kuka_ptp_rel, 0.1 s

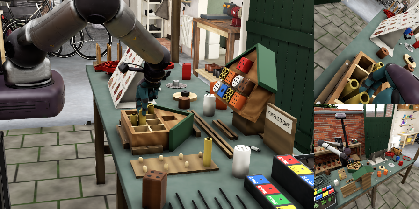R joints 55 65 66 114 -33 39 -70, 418 76 119, -3 0 -100, -1 100 0, 16, tips 16 29 124, 25 60 126, 6 60 124, -10 43 56, -22 42 51. Torso joints 784. Base. Camera 158 -1192 561, 23 92 -31, 97 -23 2

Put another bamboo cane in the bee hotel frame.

PTP_REL {A1 -0.04, A2 0.13, A3 -0.17, A4 -0.02, A5 -0.09, A6 -0.12, A7 -0.08}
GRIP(0.8)
